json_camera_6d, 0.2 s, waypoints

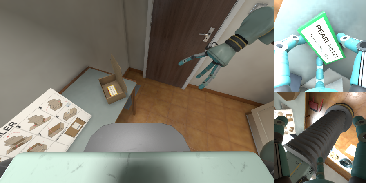R 271 -80 437, -53 58 62, 72 70 -3, 142, tips 0 -82 147, 71 41 147, -71 41 147. L -752 477 446, 0 59 81, -75 -53 39, 70, tips 0 47 146, 34 -22 146, -35 -22 146. Base. Head 0 54. Camera 668, 0 -59 -81
{"right": {"position": [0.271, -0.080, 0.437], "rotation": [0.446, -0.428, 0.786, 0.718, 0.696, -0.028], "gripper": 0.142, "thumb": [0.000, -0.082, 0.147], "index": [0.071, 0.041, 0.147], "middle": [-0.071, 0.041, 0.147]}, "left": {"position": [-0.752, 0.477, 0.446], "rotation": [-0.662, 0.606, -0.441, -0.750, -0.532, 0.393], "gripper": 0.070, "thumb": [0.000, 0.047, 0.146], "index": [0.034, -0.022, 0.146], "middle": [-0.035, -0.022, 0.146]}, "base": [0.000, 0.000, 0.000], "head": [-0.003, 0.937]}

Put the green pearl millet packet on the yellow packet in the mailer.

{"right": {"position": [0.270, -0.080, 0.437], "rotation": [0.445, -0.428, 0.786, 0.718, 0.696, -0.028], "gripper": 0.142, "thumb": [0.000, -0.082, 0.147], "index": [0.070, 0.040, 0.147], "middle": [-0.071, 0.041, 0.147]}, "left": {"position": [-0.753, 0.467, 0.432], "rotation": [-0.660, 0.607, -0.442, -0.751, -0.533, 0.390], "gripper": 0.053, "thumb": [0.000, 0.036, 0.145], "index": [0.026, -0.015, 0.144], "middle": [-0.028, -0.015, 0.144]}, "base": [0.000, 0.000, 0.000], "head": [-0.006, 0.936]}
